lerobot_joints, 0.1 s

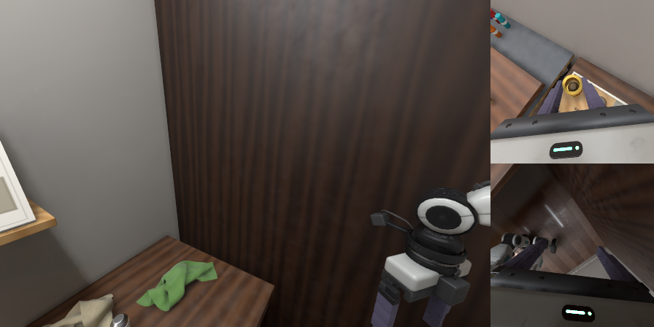R joints -2 127 -8 125 118 -63 26, 327 -388 958, 0 0 -100, 0 -100 0, 128. L joints 114 133 -87 79 -128 76 30, 15 884 950, 2 57 -82, 100 -4 0, 48. Torso joints 337. Base. Head -14 14. Camera 160 -23 1356, 94 -24 -25, -25 -97 0
{"right_j1.pos": -1.7, "right_j2.pos": 127.2, "right_j3.pos": -7.8, "right_j4.pos": 124.8, "right_j5.pos": 117.7, "right_j6.pos": -62.7, "right_j7.pos": 26.0, "right_grip.pos": 100, "left_j1.pos": 113.8, "left_j2.pos": 132.7, "left_j3.pos": -86.8, "left_j4.pos": 78.7, "left_j5.pos": -127.9, "left_j6.pos": 76.4, "left_j7.pos": 29.8, "left_grip.pos": 37, "t1.pos": 336.6, "forward.pos": 0.0, "left.pos": 0.0, "turn_left.pos": 0.0, "pan.pos": -14.3, "tilt.pos": 14.4}

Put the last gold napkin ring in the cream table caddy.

{"right_j1.pos": -1.7, "right_j2.pos": 127.2, "right_j3.pos": -7.8, "right_j4.pos": 124.8, "right_j5.pos": 117.7, "right_j6.pos": -62.7, "right_j7.pos": 26.0, "right_grip.pos": 100, "left_j1.pos": 114.1, "left_j2.pos": 132.9, "left_j3.pos": -87.6, "left_j4.pos": 78.7, "left_j5.pos": -128.0, "left_j6.pos": 75.8, "left_j7.pos": 30.0, "left_grip.pos": 23, "t1.pos": 336.6, "forward.pos": -0.2, "left.pos": 0.0, "turn_left.pos": 0.0, "pan.pos": -14.3, "tilt.pos": 14.4}
